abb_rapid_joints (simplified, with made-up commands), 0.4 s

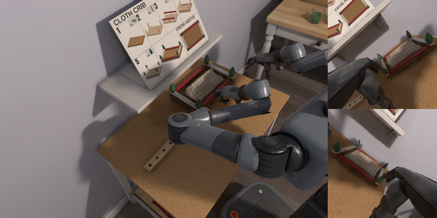R joints 104 111 -132 144 29 -37 75, 477 -262 171, 11 1 -99, 98 16 11, 96, tips 17 -13 122, 29 106 123, 6 107 125, -13 41 67. L joints 72 42 -84 137 35 -108 119, 432 -3 169, 11 3 -99, -97 -23 -11, 96, tips 17 13 122, 29 -106 123, 6 -107 125, -13 -40 67. Torso joints 646. Base. Camera -42 614 1058, 55 -32 -77, -59 -80 -9
T_ROB_R: MoveAbsJ [103.9,110.7,-131.5,144.5,29.0,-36.8,74.6], v10, fine, tool0;
T_ROB_R: g_MoveTo 96.0;
T_ROB_R: Set_thumb [16.7,-12.9,121.9];
T_ROB_R: Set_index [29.1,106.2,123.4];
T_ROB_R: Set_middle [5.6,107.0,124.9];
T_ROB_R: Set_ring [-13.1,40.5,67.0];
T_ROB_L: MoveAbsJ [72.5,41.9,-83.6,137.5,35.3,-108.3,119.5], v10, fine, tool0;
T_ROB_L: g_MoveTo 96.0;
T_ROB_L: Set_thumb [17.0,12.9,121.9];
T_ROB_L: Set_index [29.1,-106.1,123.1];
T_ROB_L: Set_middle [5.6,-107.0,124.8];
T_ROB_L: Set_ring [-13.1,-40.1,66.9];
Set_torso [645.6];
Set_base [0.0,0.0,0.0];

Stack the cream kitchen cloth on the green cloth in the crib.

Stop;
